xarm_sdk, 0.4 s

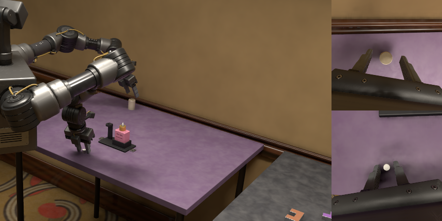R 362 32 18, 29 30 -91, 71 -70 0, 32. L 745 467 89, 44 14 -89, 29 -96 0, 66. Base. Camera -154 -1692 908, 42 83 -36, 90 -42 9
right.set_servo_cartesian([361.6, 32.1, 18.0, -180.0, -24.7, 45.6])
right.set_gripper_position(251)
left.set_servo_cartesian([744.7, 467.4, 88.7, -179.8, -27.7, 16.9])
left.set_gripper_position(507)
base.move(0.0, 0.0, 0.0)

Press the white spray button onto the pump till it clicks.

right.set_servo_cartesian([360.8, 31.7, 17.1, -179.9, -24.7, 45.5])
right.set_gripper_position(4)
left.set_servo_cartesian([744.6, 467.4, 88.7, -179.8, -27.7, 17.0])
